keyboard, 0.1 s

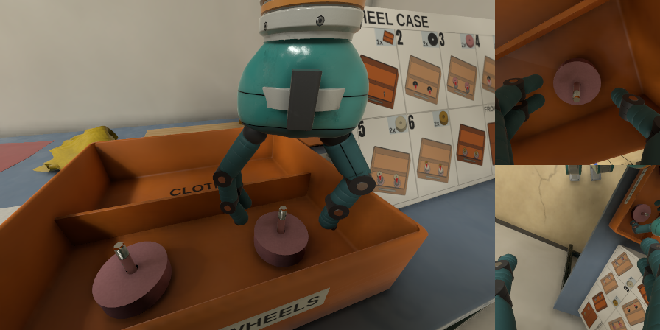R 189 -144 -18, 0 100 0, -71 0 71, 126, tips 0 -75 146, 12 74 147, -12 74 147. L 38 136 143, 1 100 1, 98 0 -19, 72, tips 0 45 146, 12 -44 147, -12 -43 147. Base. Head 45 30. Camera 198, 0 50 87, 100 0 0

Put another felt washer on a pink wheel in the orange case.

L> r9
